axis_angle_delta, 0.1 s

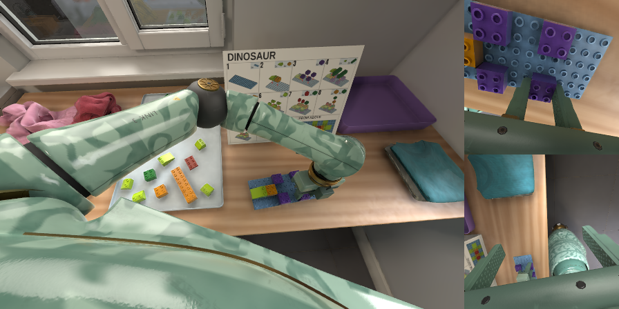R 416 -487 356, 0 0 -100, -85 -53 0, 110. L 364 -153 25, -10 -6 -99, 47 -88 0, 31. Base. Camera 174 21 507, 46 15 -87, 31 -95 0

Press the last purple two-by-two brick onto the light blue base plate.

right position: 0.1 -0.1 0.0
left position: 0.0 0.0 -0.7; rotation: 0.44 -0.89 0.11 0.1; gripper: 0.0
base: 0.0 0.0 0.0
